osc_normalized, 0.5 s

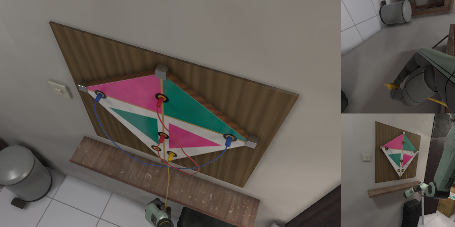R 550 -224 724, 66 -24 -71, 15 97 -19, 0, tips 20 42 148, 22 69 150, 8 53 86, -13 49 77. Camera 204 -341 2106, 50 14 -85, 26 -97 0

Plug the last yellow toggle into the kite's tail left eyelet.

[-0.048, 0.027, 0.058, 0.014, -0.022, -0.114, 1.00, 0.006, 0.064, -0.024, 0.012, -0.070, -0.032, 0.001, 0.002, -0.045, 0.000, 0.004, -0.029]
